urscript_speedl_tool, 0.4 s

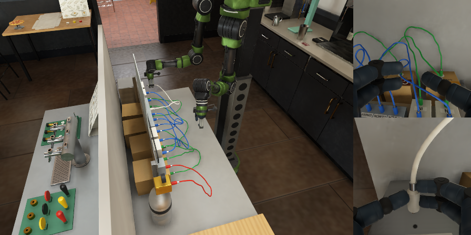R -240 1061 1604, -6 100 -2, 29 0 -96, 7, tips 0 -11 126, 12 12 130, -12 14 130. L 110 878 943, -4 98 18, 6 18 -98, 23, tips 0 20 130, 12 -19 130, -12 -19 131. Base. Camera 1229, -1 66 75, 100 2 0

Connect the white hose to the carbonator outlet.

speedl(in_tool([-0.028, 0.000, 0.010, -0.01, 0.00, -0.01]), a=5) # right
rq_move(255) # right
set_thumb([0.000, 0.000, 0.000]) # right
set_index([0.000, 0.000, 0.000]) # right
set_middle([0.000, 0.000, 0.000]) # right
speedl(in_tool([-0.001, 0.001, 0.000, 0.00, 0.00, 0.00]), a=5) # left
rq_move(210) # left
set_thumb([0.000, 0.000, 0.000]) # left
set_index([0.000, 0.000, 0.000]) # left
set_middle([0.000, 0.000, 0.000]) # left
set_base([0.000, 0.000, 0.000])
